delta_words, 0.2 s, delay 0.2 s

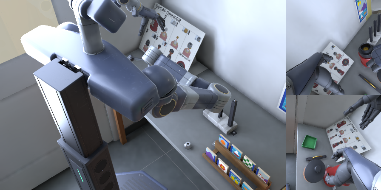R -26 1018 1110, 0 100 0, 13 0 99, 59, tips 15 10 124, 24 83 125, 6 84 125, -10 41 65, -21 39 59. L -29 888 1281, 0 100 0, -97 0 -26, 96, tips 15 12 123, 21 -106 124, 4 -106 125, -13 -107 122, -28 -104 102. Base. Camera 1981, -6 72 69, 100 8 0

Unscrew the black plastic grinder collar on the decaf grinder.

R right 64 up 44 away 12 cw 36 open 1t500500500i500500500m500500499r500499501l500500500 L right 0 B500500500
